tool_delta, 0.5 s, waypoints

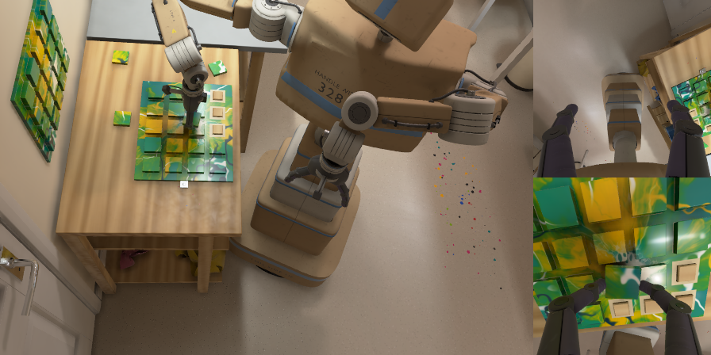R -58 1271 817, -1 100 0, 14 0 99, 45, tips 0 -30 146, 0 31 146. L 264 1032 482, 0 100 0, -92 0 38, 126, tips 0 75 146, 0 -74 147. Base. Camera 1328, 12 89 44, 99 -14 0

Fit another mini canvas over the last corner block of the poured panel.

R494508500499500489485t500512497i500484496 L500500500
